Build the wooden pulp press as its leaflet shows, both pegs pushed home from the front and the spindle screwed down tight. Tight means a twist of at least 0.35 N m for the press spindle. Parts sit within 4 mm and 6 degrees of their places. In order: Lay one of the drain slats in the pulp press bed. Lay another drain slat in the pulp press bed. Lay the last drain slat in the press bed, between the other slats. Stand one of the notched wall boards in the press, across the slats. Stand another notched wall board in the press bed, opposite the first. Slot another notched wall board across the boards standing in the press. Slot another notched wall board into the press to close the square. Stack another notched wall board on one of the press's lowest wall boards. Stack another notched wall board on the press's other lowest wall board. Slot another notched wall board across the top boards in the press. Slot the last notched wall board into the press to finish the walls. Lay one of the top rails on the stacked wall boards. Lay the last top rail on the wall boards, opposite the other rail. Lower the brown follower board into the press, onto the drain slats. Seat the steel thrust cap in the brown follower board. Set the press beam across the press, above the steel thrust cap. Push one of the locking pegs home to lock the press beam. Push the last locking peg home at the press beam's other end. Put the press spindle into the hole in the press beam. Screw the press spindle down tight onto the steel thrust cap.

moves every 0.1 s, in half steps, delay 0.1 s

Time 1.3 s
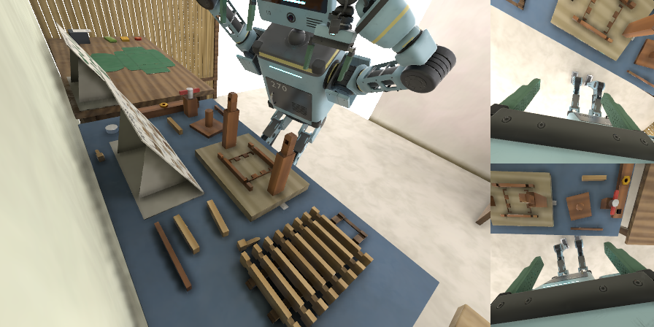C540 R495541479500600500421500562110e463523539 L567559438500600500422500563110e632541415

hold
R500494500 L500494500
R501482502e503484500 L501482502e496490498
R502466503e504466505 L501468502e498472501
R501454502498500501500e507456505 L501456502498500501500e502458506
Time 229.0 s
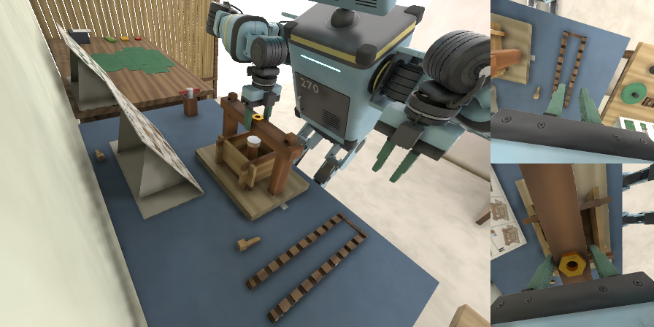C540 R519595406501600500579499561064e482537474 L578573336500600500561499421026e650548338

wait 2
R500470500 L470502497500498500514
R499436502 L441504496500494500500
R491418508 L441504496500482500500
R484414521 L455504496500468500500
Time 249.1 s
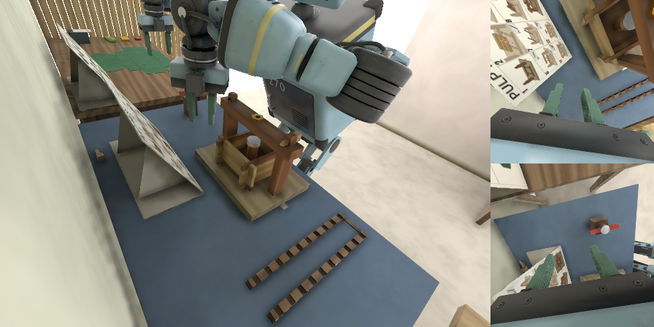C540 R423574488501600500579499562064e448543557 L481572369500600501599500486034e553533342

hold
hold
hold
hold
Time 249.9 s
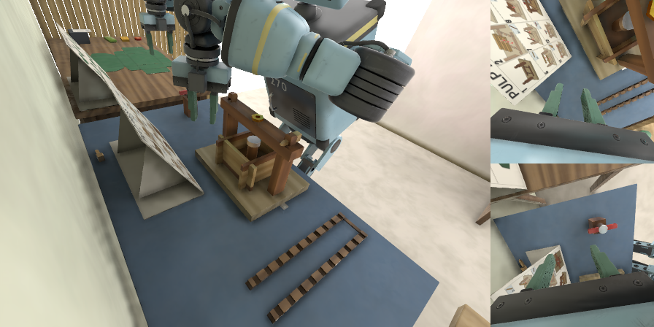C540 R424574488500600500579500562064e448543557 L478572368500600500599500486034e549533345

L411502468
L422502473500500500500
L441502478
L467502487
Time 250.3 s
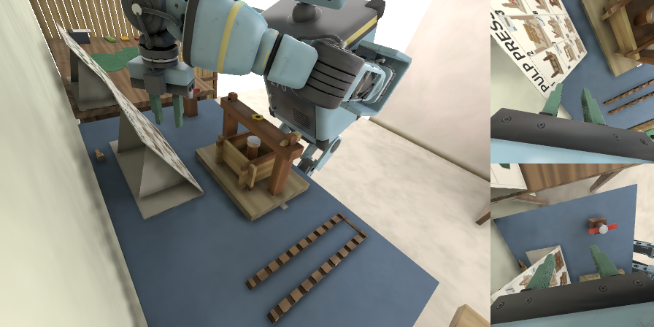C540 R424574488500600500579500562064e448543557 L460572361500600501599500486034e535534357

hold
hold
hold
L512498501506490492500
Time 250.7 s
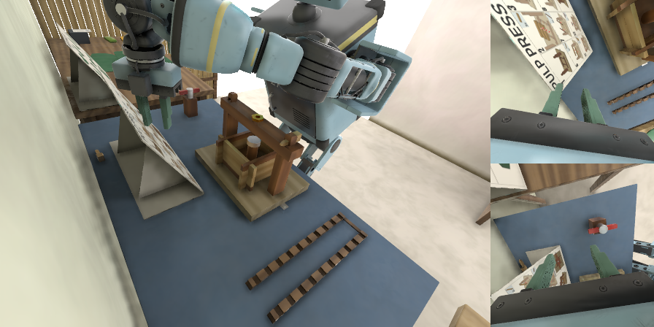C540 R424574488500600500578500562064e448543557 L458572360500600500599500486034e533534358

L525498504514480485500
Re500498500 L528500506518476486500e502500497
L528500503519474485500
L528498503519474485500
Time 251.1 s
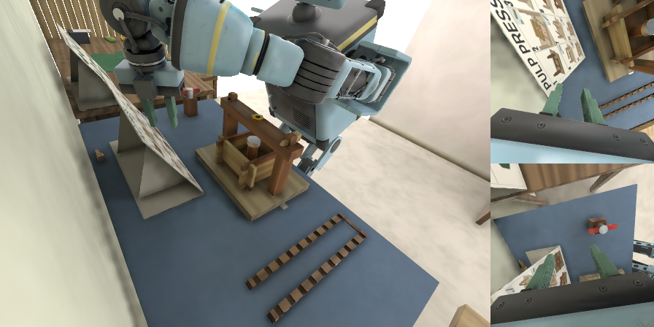C540 R424574488500600500579500562064e448543557 L462572361508599511600492501034e534534358

L528500506520476487500
L526498505521476489500
L526498505521476489500
L525498507520476490500
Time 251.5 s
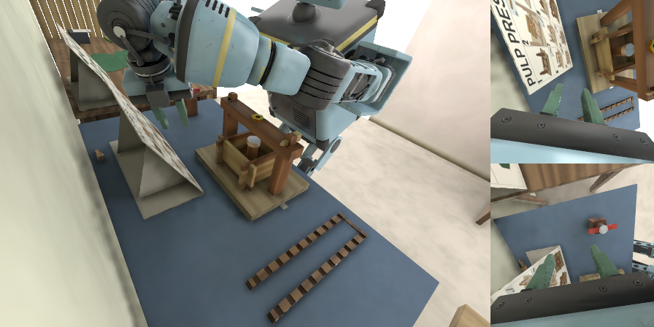C540 R424574488500600500579500562064e448543557 L468572362514595529597480517034e536538354

L524498505522476491500
L524498505523476493500
L524498505523476493500
L522496504522474494500
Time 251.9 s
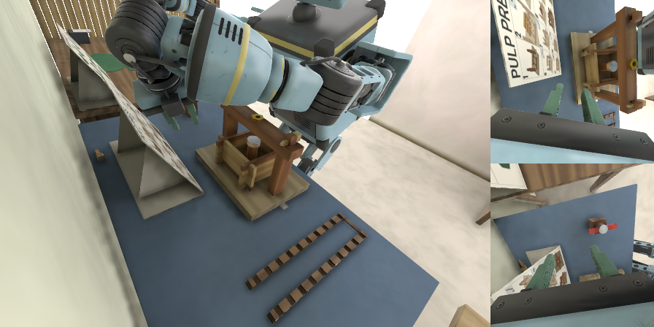C540 R424574488500600500579500562064e448543557 L474571364513587547590470531034e543542348

L522496504522476497500e541516466
L522496504522476497500
L522498504524476498500
L522498504526476499500
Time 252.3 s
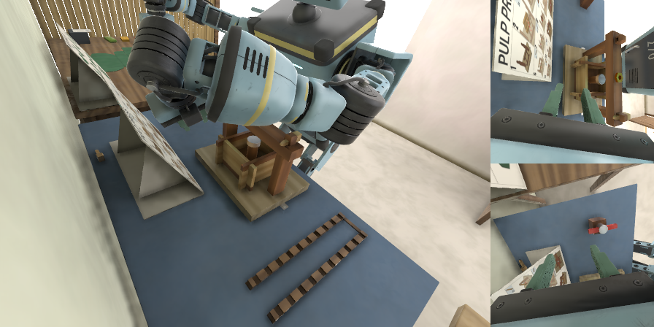C540 R424574488500600500579500562064e448543557 L479570365505577563582461541034e553547340

L520496503523474500500
L519496505522474501500
L519496505523476503500
L519500502523478503500
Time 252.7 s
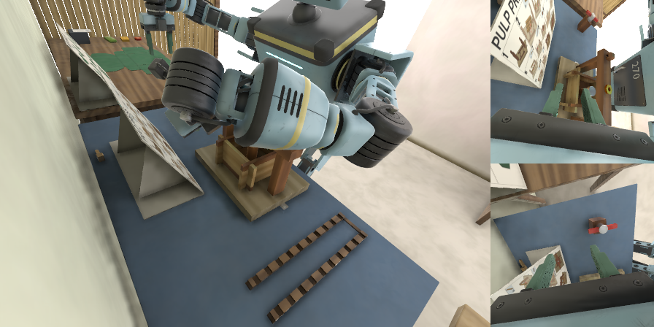C540 R424574488500600500579500562064e448543557 L483570366490565576574453549034e565553334

L517502501518482503500
L513502500510490503500
hold
hold
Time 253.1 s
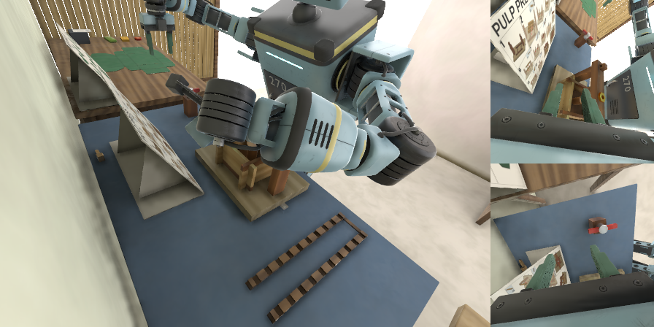C540 R424574488500600500579500562064e448543557 L486570366481555581569449551034e572557332

hold
L500500500 B501500500
B509500500
B524499499
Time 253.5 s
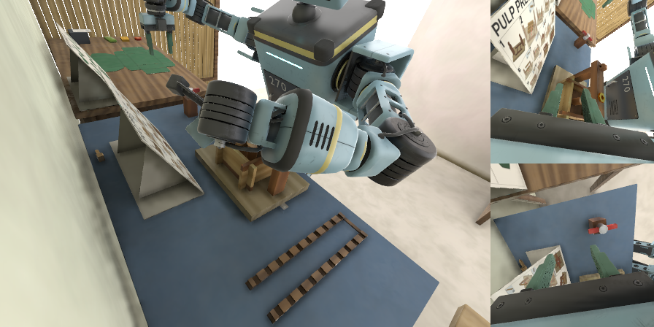C540 R424574488500600500579500562064e447543557 L486570366481555581569449551034e571557331

B538498498
B542498498
B535498499
B519499499
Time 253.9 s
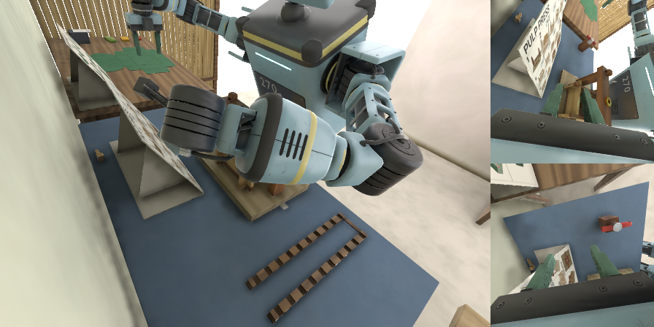C540 R410574479501600500579499562064e434543548 L471571357482555581569449551034e557557322

hold
hold
hold
hold
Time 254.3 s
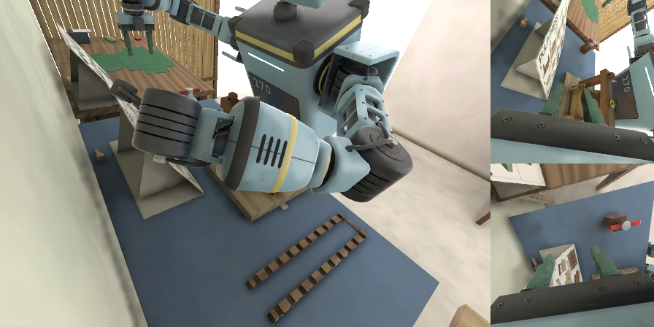C540 R409574479500600500579500561064e433543547 L471570356481555581570449551034e556557321

hold
hold
hold
hold
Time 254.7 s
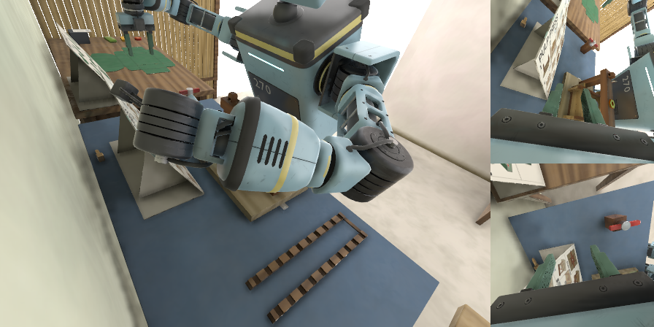C540 R409574478500600500579500561064e433543547 L470570356481555581570449551034e556557321

hold
L490530493500500500514
L481562486
L476578482
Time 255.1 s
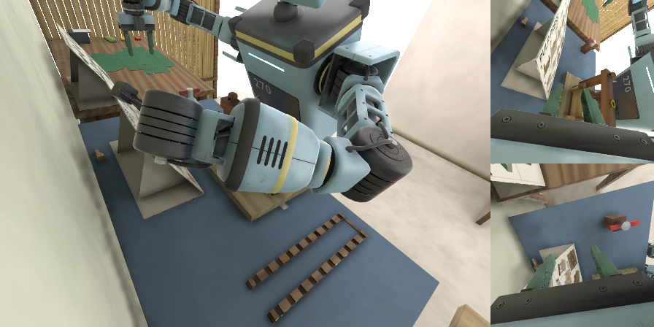C540 R409574478500600500579500561064e433543547 L469575355481556581570449551045e554560322

L475582484
L475584494e476530512
L475582506e478528513
L476570532e483530512
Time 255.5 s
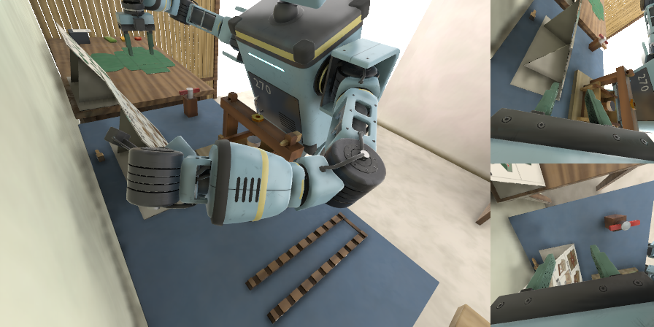C540 R408574478500600500579500561064e433543547 L463593352482555581570449550048e549567325

L479560554e489530512
L485546556e493526510
L489532544e495518506
L494520525
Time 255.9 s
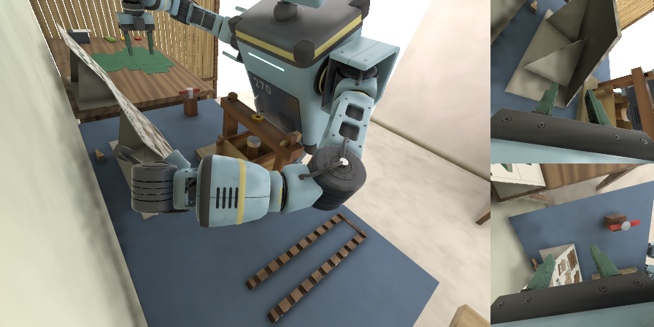C540 R408574478500600500579500561064e433543547 L459605363482555581570449551048e547573327

L498506509
hold
hold
L500500500501500498460
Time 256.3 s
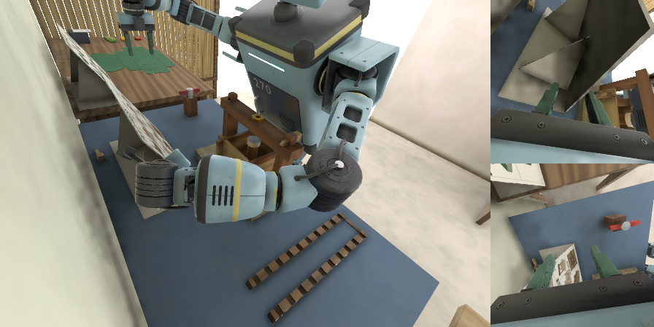C540 R409574478500600500579500561064e433543547 L459606365481556581570449551048e547573327

L500500500501500498460
L500500500500500500460
L500500500500500500468
hold
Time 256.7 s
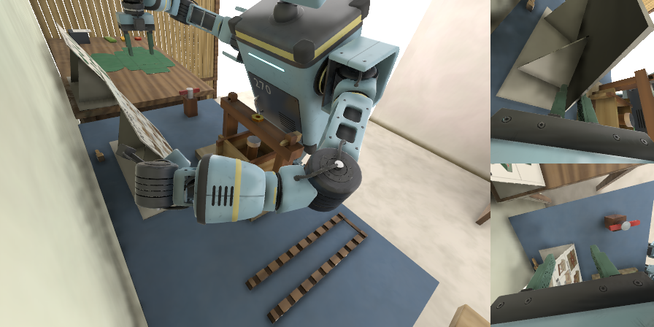C540 R409574478500600500579500561064e433543547 L459606365482555581570449550004e546573327

hold
hold
hold
L514504478
L528504459
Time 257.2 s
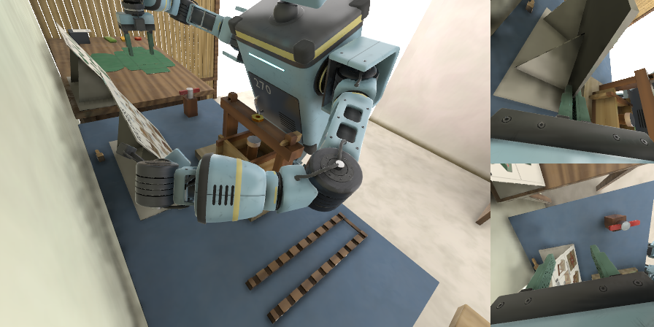C540 R409574478500600500579500561064e433543547 L459606365481555581570450550003e547573327

L537504450
L539504452
L539504452e531492488
L539502452e528490489
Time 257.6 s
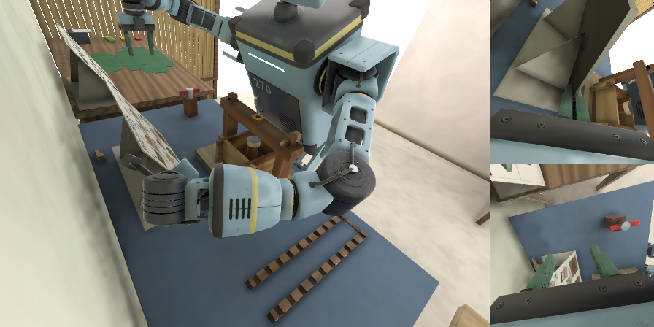C540 R409574478500600500579500561064e433543547 L466606355481555581570450550003e554573324

L537502450e527494490
L537502450e523496492
L536502452e522496494
L538502453e522494494
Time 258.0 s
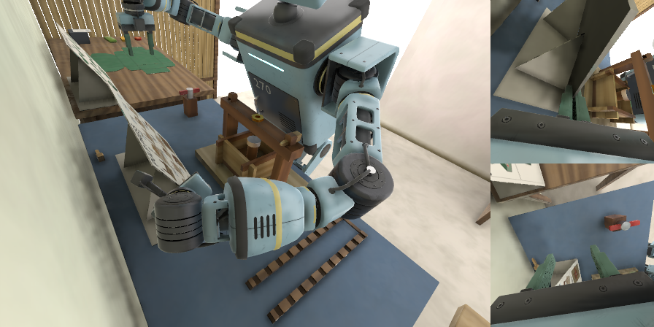C540 R408574478500600500579500561064e433543547 L474606344481555581570450550003e559571322

L534502458
L528502463
L517502478
hold
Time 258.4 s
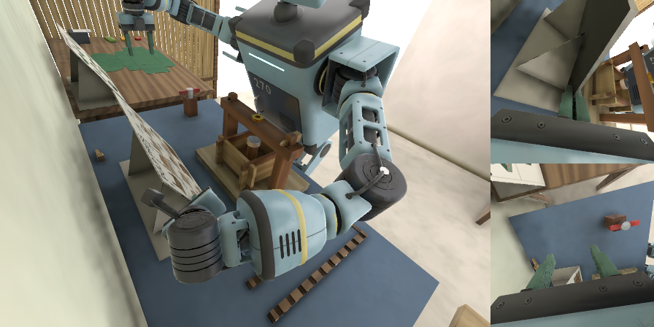C540 R409574478500600500579500561064e433543547 L481606335481555581570450550003e563571321

hold
hold
R490500470500502500476
R483502442500506500500
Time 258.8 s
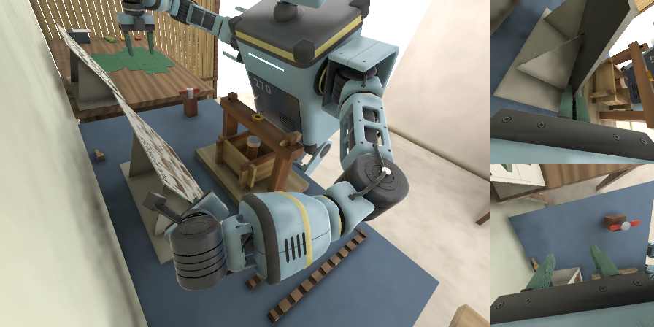C540 R408574476500600500579500561056e432543545 L481606335481555581570450551003e563571321

R483504442501518498500
R487504458501530498500
R489504464500534500500
R489506464500536500500
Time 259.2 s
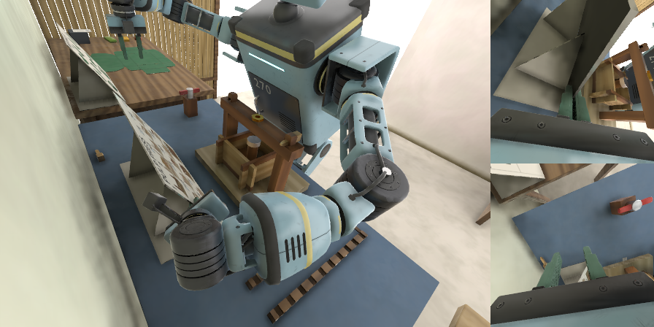C540 R405575465501600500590498544040e427541536 L481606335481555581570450551003e563571321

R489508464501536498500
R489508464501536498500
R489508464500536497500
R489510464500536497500e492494471
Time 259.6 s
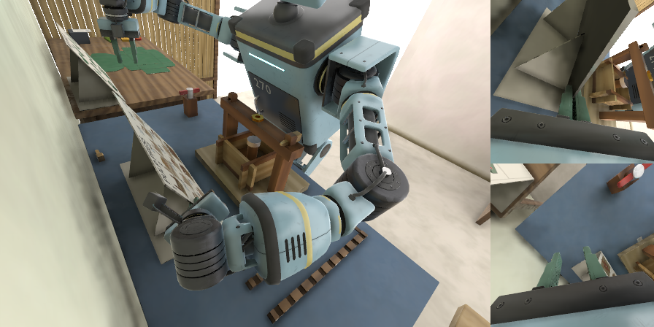C540 R402577457504600500599496514040e424540528 L481606335481555581570450551003e563571321

R489512464500534500500e493490472
R491512466500534500500
R490512467500536497500
R488514466500536497500
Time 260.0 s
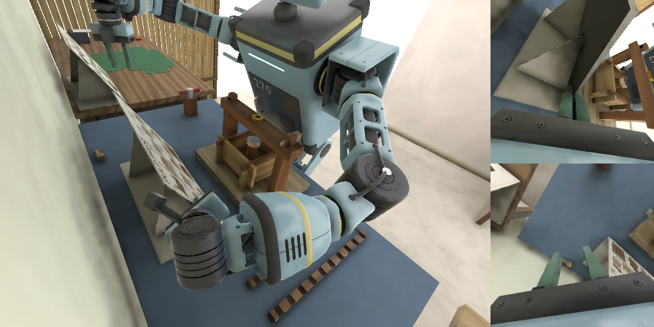C540 R400579450505600500599495490040e423539522 L481606335481555581570450551003e563571321

R491516466498534499500
R491518468498534499500
R490518467498536499500
R490518467498536499500
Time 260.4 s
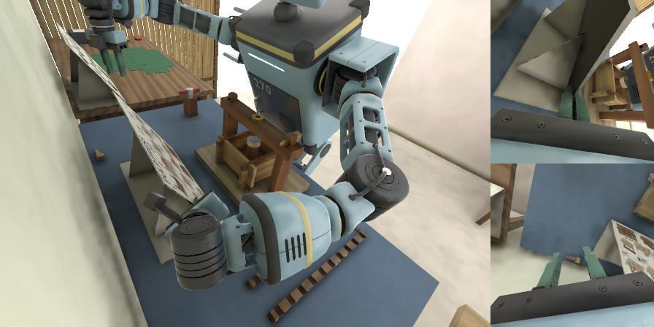C540 R398583443506600497593493463040e421540516 L481606335481555581570450551003e563571321

R490520470498536499500
R490522470500536497500
R491522468500534497500
R491522468498534499500
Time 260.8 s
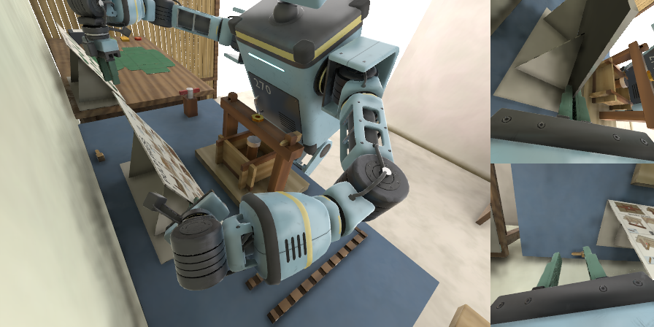C540 R396587436507600495579492440040e420542510 L481606335481555581570450551003e563571321

R490524473500536500500
R492526471498536499500
R490526473497536500500e499502484
R490526473497536500500
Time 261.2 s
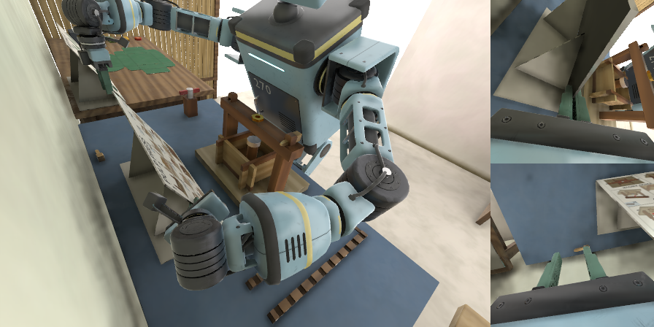C540 R394593430506600493559491420040e420543505 L481606335481555581570450551003e563571321

R492526474498534499500
R492530474498534499500
R491526476497536500500
R491528476497536500500
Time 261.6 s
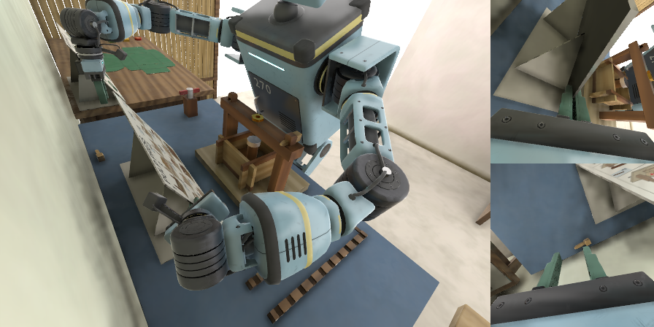C540 R392599424504599490535489407040e420545501 L481606335481555581570450551003e563571321

R491528476498536499500
R491528476497534500500
R492530477497534500500
R492530477497536500500
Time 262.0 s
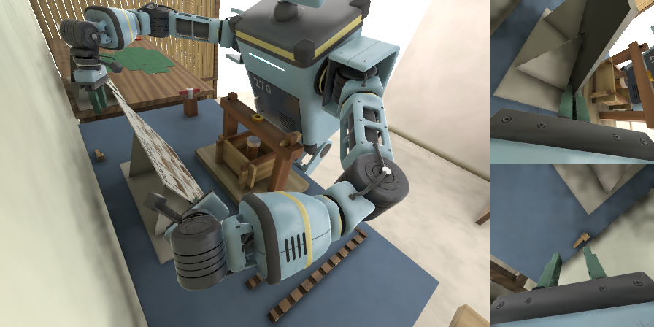C540 R391605419501599487509487401040e419548497 L481606335481555581570450551003e563571321

R492528477497536500500
R492530477497536500500
R491532478497534500500
R490530480499534502500
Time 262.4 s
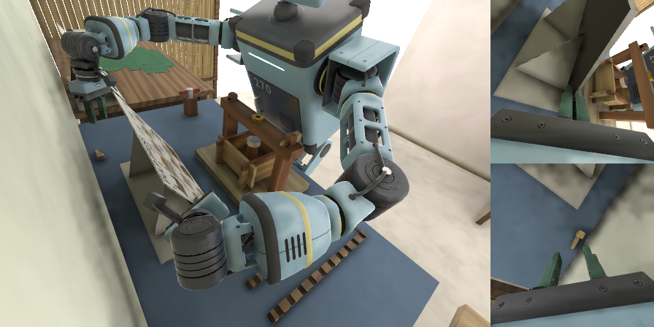C540 R389612413497599485481485403040e420551493 L481606335481555581570450551003e563571321

R493530480499536502500
R493532480497536500500
R492532481497536500500
R492532481499536502500e506508479
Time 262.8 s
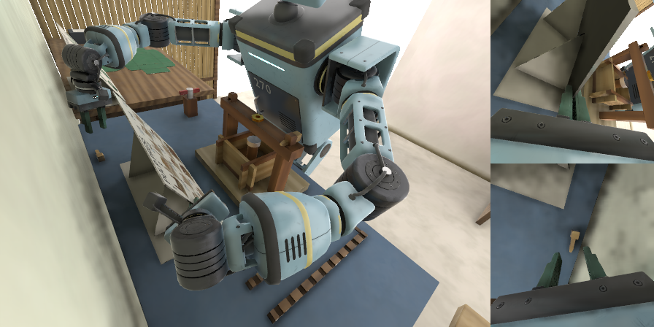C540 R387619409493599485455484412040e420555488 L481606335481555581570450551003e563571321

R493532482499534502500e506506479
R492532484499534502500
R494538485499534502500
R494540485499530502500
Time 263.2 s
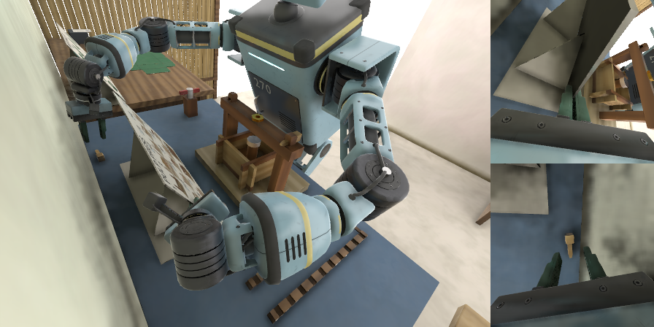C540 R386627406488599487433483427040e422557482 L481606335481555581570450551003e563571321

R496548489499518502500
R496550492
R498532496
R500510497
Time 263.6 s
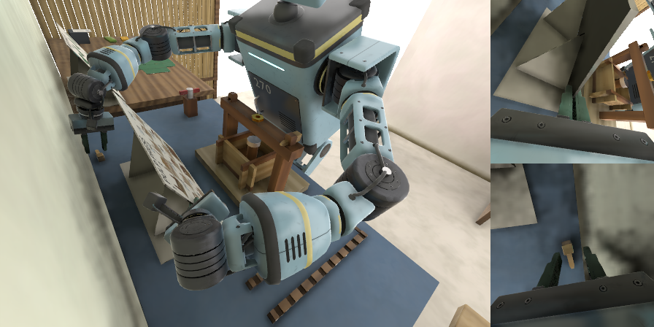C540 R385636404487598488428482433040e423562479 L481606335481555581570450551003e563571321

hold
R500500500
R500502500
R507514498500502500500
R515530496
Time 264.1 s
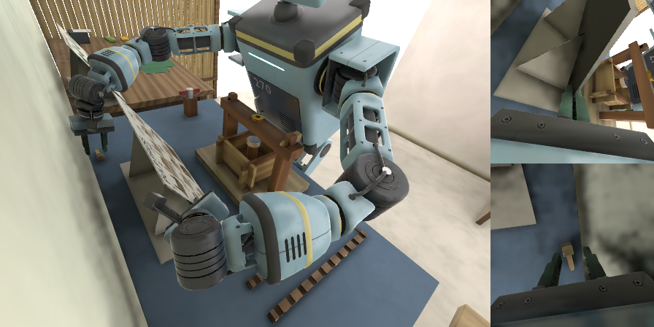C540 R385636404487598488428482433040e423563478 L481606335481555581570450551003e563571321

R512534497
R504530498
R500518500
hold
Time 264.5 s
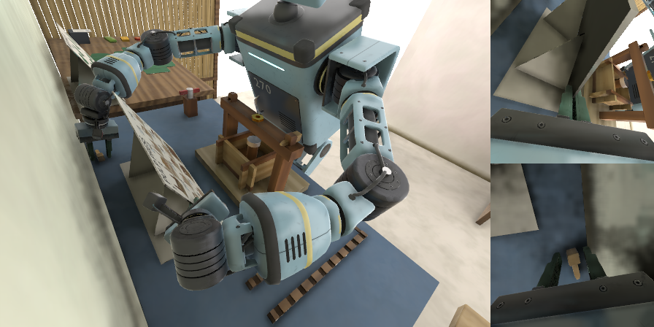C540 R388643403487598488427482433040e424566477 L481606335481555581570450551003e563571321

hold
R498500499500502500460
hold
R500502500
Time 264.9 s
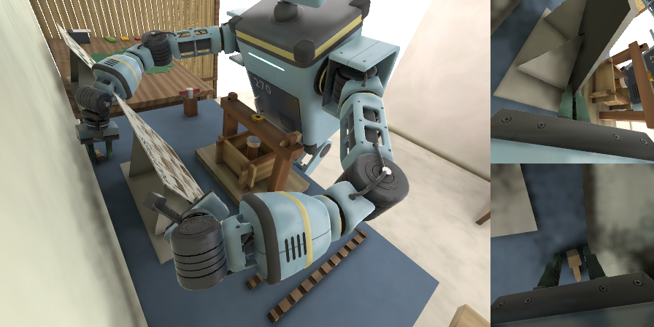C540 R387643403487598488427482434025e424566477 L481606335481555581570450551003e563571321

hold
hold
hold
R500464500
R500426500
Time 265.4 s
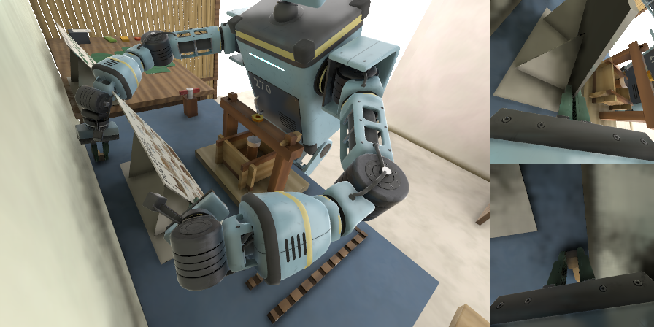C540 R387641403487598488427482434019e424565478 L481606335481555581570450551003e563571321

R498402499
R500396500
R501390498
R503392500501496498500e498442509
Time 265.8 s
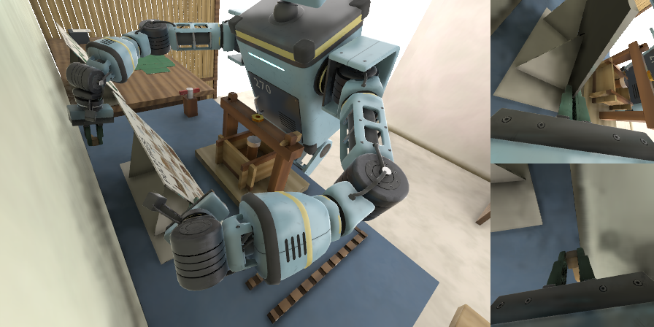C540 R387620403486598488427482434019e422553482 L481606335481555581570450551003e563571321

R508398503501484498500e498444509
R512404504502474497500
R519408504504466495500
R528412509504464495500
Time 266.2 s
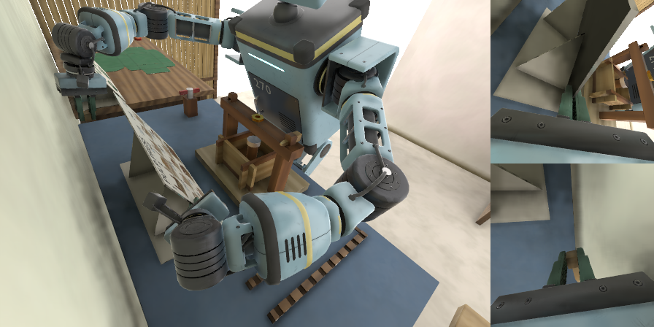C540 R389598404490599487437483424019e422542484 L481606335481555581570450551003e563571321

R539416514504464498500
R550424517504464498500
R562438521505464496500
R571450526505462496500
